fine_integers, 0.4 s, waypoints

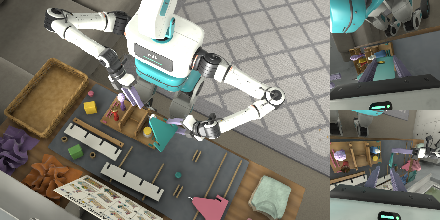R 349 36 282, 10 54 -84, 14 83 55, 40. L 302 205 132, -5 -70 -72, 5 72 -70, 59. Base. Camera 904 443 1583, -40 -20 -89, -49 87 3
34888,3563,28186,2556,29486,8757,4041,30215,20497,13235,-999,-28836,11701,5928,0,0,0

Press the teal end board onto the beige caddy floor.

34967,4113,27256,2566,29499,8754,4041,30432,13785,14909,-2225,-26873,14491,4738,-11,-1,-3
